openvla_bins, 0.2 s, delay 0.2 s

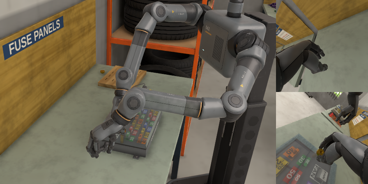R -68 156 1345, -6 89 46, -17 45 -88, 22, tips 16 26 124, 25 66 124, 6 63 124, -14 42 57. L -125 206 1113, -4 89 46, 94 -12 32, 30, tips 17 -24 124, 26 -70 125, 6 -70 124, -13 -40 67. Base. Camera 872, 5 -88 -46

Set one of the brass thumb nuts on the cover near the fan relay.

128 128 128 127 138 131 19 128 128 128 128 128 128 128 128 128 128 128 128 128 128 128 128 128 128 81 128 128 128 128 128 128 128 128 128 128 128 128 128 128 128
